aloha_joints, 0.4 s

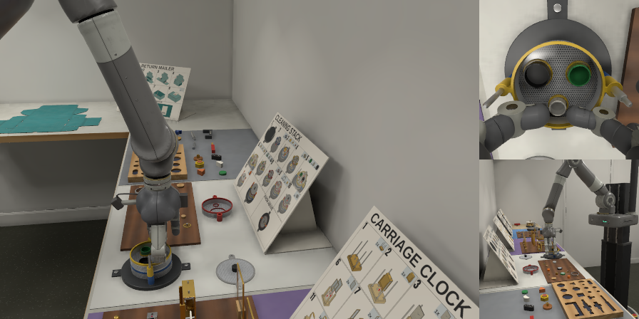R joints 14 39 -8 121 8 25 -103, 475 -161 53, 0 0 -100, 45 89 0, 17, tips 0 -22 158, 30 95 176, 0 18 160, -30 96 176. Torso joints 874. Base. Camera 188 -901 613, 52 76 -38, 83 -56 2
[0.248, 0.681, -0.139, 2.111, 0.139, 0.428, -1.796, 0.11, 0.000, -0.022, 0.158, 0.030, 0.095, 0.176, 0.000, 0.018, 0.160, -0.030, 0.096, 0.176, 0.874, 0.000, 0.000, 0.000]

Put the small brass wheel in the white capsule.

[0.242, 0.660, -0.146, 2.114, 0.126, 0.450, -1.796, 0.12, 0.000, -0.022, 0.158, 0.030, 0.113, 0.166, 0.000, 0.019, 0.160, -0.030, 0.115, 0.165, 0.874, 0.000, 0.000, 0.000]
